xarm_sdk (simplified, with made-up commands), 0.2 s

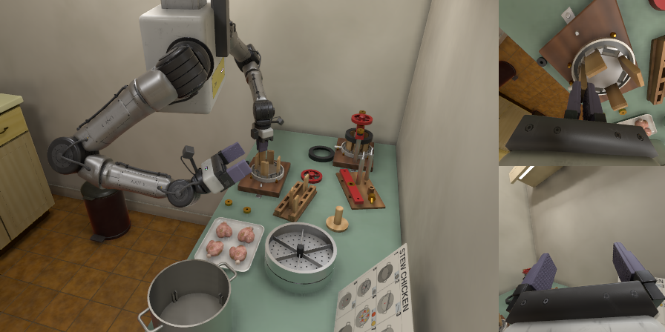R 199 -324 1256, 82 28 49, 28 -96 9, 94. L 213 259 955, 0 0 -100, 56 -83 0, 8. Base. Camera 308 -1129 1757, -9 84 -54, 99 11 0
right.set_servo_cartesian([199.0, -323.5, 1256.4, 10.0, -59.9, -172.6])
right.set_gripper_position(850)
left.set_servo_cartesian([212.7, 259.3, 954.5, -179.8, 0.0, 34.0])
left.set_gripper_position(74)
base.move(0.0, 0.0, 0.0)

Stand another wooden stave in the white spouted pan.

right.set_servo_cartesian([199.1, -323.6, 1256.4, 10.0, -59.9, -172.6])
left.set_servo_cartesian([212.8, 259.1, 949.7, -179.8, -0.1, 34.0])
left.set_gripper_position(2)
